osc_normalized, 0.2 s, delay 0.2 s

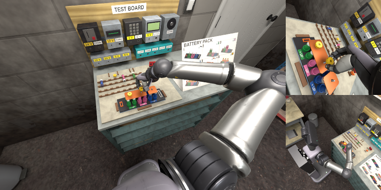R 459 -186 965, -1 2 -100, 94 33 0, 17, tips 13 23 104, 20 54 105, 6 52 105, -8 36 47. Base. Head -25 52. Camera 118 -34 1384, 56 -26 -79, -42 -91 0

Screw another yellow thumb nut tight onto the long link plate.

[0.006, 0.004, -0.027, -0.021, -0.008, -0.001, 0.94, 0.000, 0.000, 0.000, 0.000, 0.000, 0.000, 0.000, 0.000, 0.000, 0.000, 0.000, 0.000, 0.000, 0.000, 0.000, 0.000, 0.000]
